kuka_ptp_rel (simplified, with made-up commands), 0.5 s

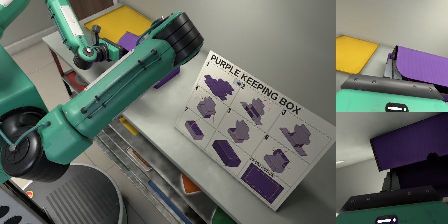R joints 114 8 -137 125 -161 91 146, 588 -51 97, 97 1 -24, 2 100 9, 3. L joints 100 31 -124 131 7 -98 124, 581 135 103, 97 10 -24, 11 -99 5, 2. Torso joints 538. Base. Camera 87 -659 802, 42 46 -78, 74 -67 0

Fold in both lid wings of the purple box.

R: PTP_REL {A1 -0.18, A2 -0.09, A3 0.86, A4 1.95, A5 0.92, A6 2.60, A7 0.25}
R: GRIP(16.2)
L: GRIP(4.0)
